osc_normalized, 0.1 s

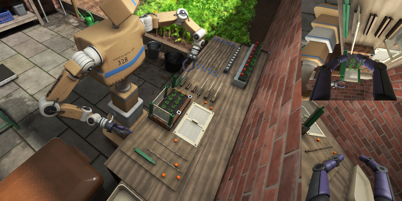R 363 -342 235, 97 25 0, 16 -60 78, 38, tips 0 -28 146, 0 27 147. L 365 425 192, 0 -55 -84, 98 17 -11, 22, tips 0 20 146, 0 -19 146. Base. Camera 675 -620 1073, -33 52 -79, 82 58 4

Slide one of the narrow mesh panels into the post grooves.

[0.000, 0.000, 0.000, 0.000, 0.000, 0.000, 0.39, 0.000, 0.000, 0.000, 0.000, 0.000, 0.000, 0.005, 0.009, -0.022, 0.021, -0.039, -0.063, 0.65, 0.000, 0.000, 0.000, 0.000, 0.000, 0.000, 0.000, 0.000, 0.000]
